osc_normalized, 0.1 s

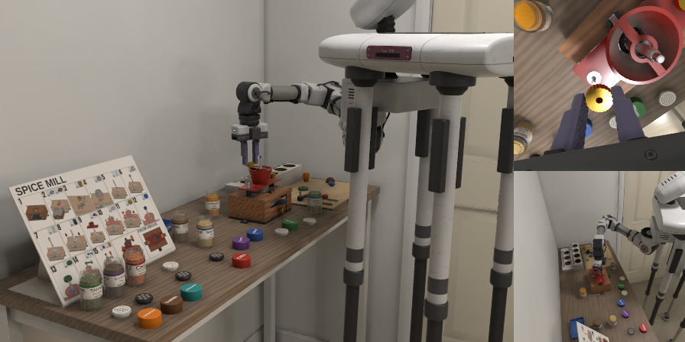R 563 174 201, 0 -1 -100, -15 -99 1, 27. Base. Camera -942 1361 620, 76 -61 -23, -63 -78 0

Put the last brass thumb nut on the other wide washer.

[-0.004, 0.008, -0.063, 0.002, 0.007, 0.012, 1.00, 0.000, 0.000, 0.000]
